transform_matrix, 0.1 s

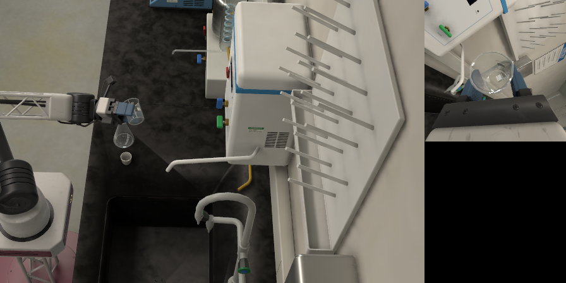R 463 46 520, 94 -26 22, -28 -26 92, 51. Camera 620 -1135 2052, 5 58 -82, 100 0 6
matrix: 0.183 -0.282 0.942 0.463 0.932 -0.256 -0.257 0.046 0.314 0.925 0.216 0.520; gripper: 0.051

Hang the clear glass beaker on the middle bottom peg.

matrix: 0.187 -0.339 0.922 0.478 0.967 -0.104 -0.234 0.031 0.175 0.935 0.308 0.560; gripper: 0.041
